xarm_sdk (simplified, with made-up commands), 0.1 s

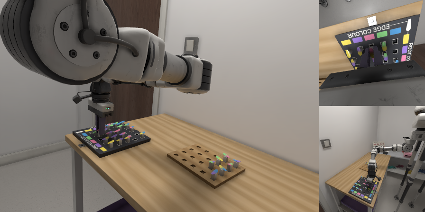R 485 421 54, 0 0 -100, -7 100 0, 12. Base. Camera 163 -272 382, 64 72 -27, 76 -64 9
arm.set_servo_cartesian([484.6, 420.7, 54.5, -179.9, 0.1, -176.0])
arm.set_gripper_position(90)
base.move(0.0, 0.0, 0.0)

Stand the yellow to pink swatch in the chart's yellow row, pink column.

arm.set_servo_cartesian([485.4, 419.9, 43.6, -179.9, 0.1, -175.9])
arm.set_gripper_position(67)
base.move(-0.1, -0.2, 0.0)
